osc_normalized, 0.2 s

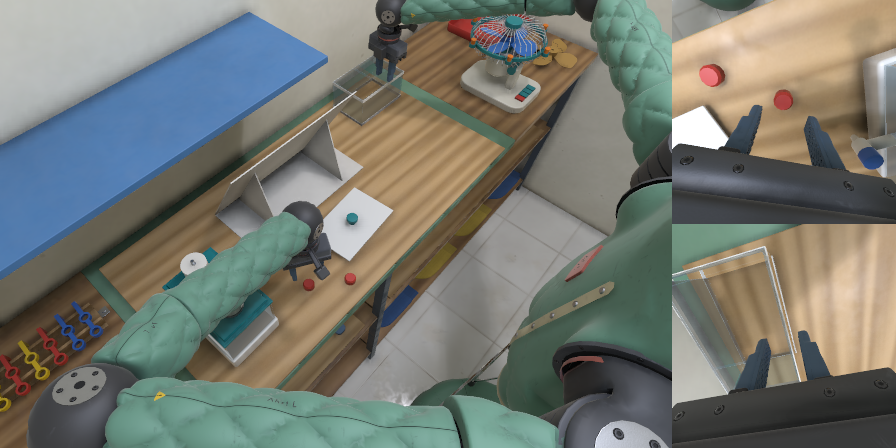R 822 -605 155, 0 0 -100, -99 17 0, 34. L 626 61 83, 0 1 -100, 63 78 1, 52. Base. Camera 278 432 1021, 33 -46 -82, -82 -57 0

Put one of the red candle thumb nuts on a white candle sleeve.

[0.000, 0.000, 0.000, 0.000, 0.000, 0.000, 0.38, -0.007, 0.002, -0.039, 0.000, 0.000, 0.000, 0.06, 0.000, 0.000, 0.000]
